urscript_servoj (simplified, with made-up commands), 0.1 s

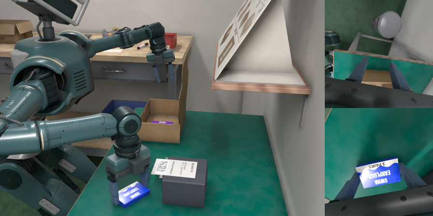R joints 95 98 -98 122 -93 87 -106, 309 -434 15, 1 0 -100, 76 65 0, 87. L joints 90 50 -73 115 87 -98 -37, 443 188 126, 21 -4 -98, 96 -20 22, 50. Torso joints 267. Base. Camera 360 -1165 568, 5 92 -39, 100 -5 -1
right: servoj([1.6593, 1.7130, -1.7182, 2.1343, -1.6168, 1.5213, -1.8549])
right: rq_move(54)
left: servoj([1.5670, 0.8705, -1.2717, 2.0105, 1.5179, -1.7079, -0.6529])
left: rq_move(139)
set_torso([0.267])
set_base([0.000, 0.000, 0.0000])

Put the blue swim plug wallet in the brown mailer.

right: servoj([1.6824, 1.6873, -1.6696, 2.1924, -1.5801, 1.5743, -1.7106])
right: rq_move(58)
left: servoj([1.5667, 0.8714, -1.2717, 2.0106, 1.5179, -1.7073, -0.6537])
set_base([0.000, 0.000, -0.0001])
